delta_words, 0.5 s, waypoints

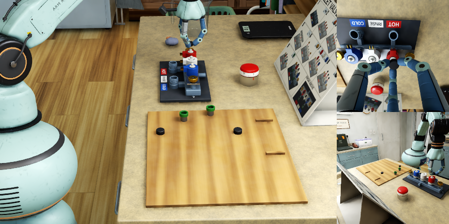R 62 716 1706, 0 100 1, 46 -1 89, 18, tips 0 -16 146, 18 10 146, -12 7 145. Base. Camera 1697, -1 50 87, 100 2 0

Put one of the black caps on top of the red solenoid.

R right 4 down 20 near 2 close 14t501512494i483489490m513494494 B500500500
